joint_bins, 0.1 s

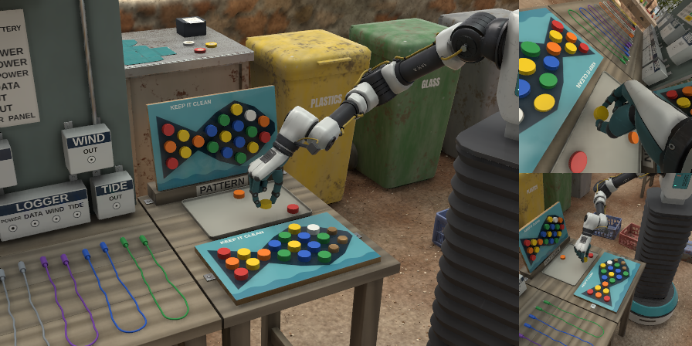R joints -14 56 102 31 -51 39, 410 -510 59, 1 -1 -100, 94 -33 1, 15, tips 15 25 124, 15 66 126, 6 44 68, -10 40 60, -21 40 55. Torso joints 405. Base. Camera 1484 490 850, -65 -62 -44, -69 72 1

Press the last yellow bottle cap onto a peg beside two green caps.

132 114 136 117 115 125 0 129 130 127 128 126 127 128 128 128 128 128 128 128 128 128 128 128 128 128
